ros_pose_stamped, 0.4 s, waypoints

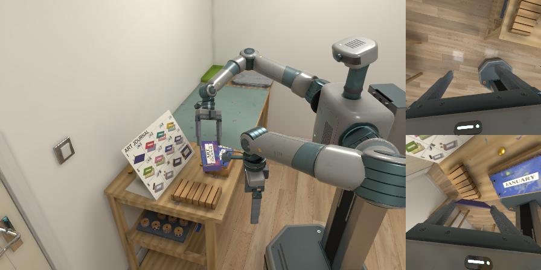R 601 -166 213, 1 59 -81, -83 -45 -34, 107. L 473 311 289, 0 0 -100, 0 -100 0, 128. Base. Camera 612 986 1013, 1 -84 -55, -100 1 -4
right_pose: {position: {x: 0.6015, y: -0.1657, z: 0.2131}, orientation: {x: -0.840, y: 0.446, z: 0.139, w: 0.275}}
right_gripper: {position: 0.1070}
left_pose: {position: {x: 0.4727, y: 0.3112, z: 0.2889}, orientation: {x: 1.000, y: 0.000, z: -0.001, w: 0.001}}
left_gripper: {position: 0.1280}
base: {forward: 0.0000, left: 0.0000, turn_left: 0.000}

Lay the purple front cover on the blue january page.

right_pose: {position: {x: 0.5737, y: -0.2403, z: 0.1865}, orientation: {x: -0.695, y: 0.545, z: 0.247, w: 0.399}}
right_gripper: {position: 0.0950}
left_pose: {position: {x: 0.4726, y: 0.3108, z: 0.2891}, orientation: {x: 1.000, y: 0.000, z: -0.001, w: 0.001}}
base: {forward: 0.0000, left: -0.0001, turn_left: 0.000}
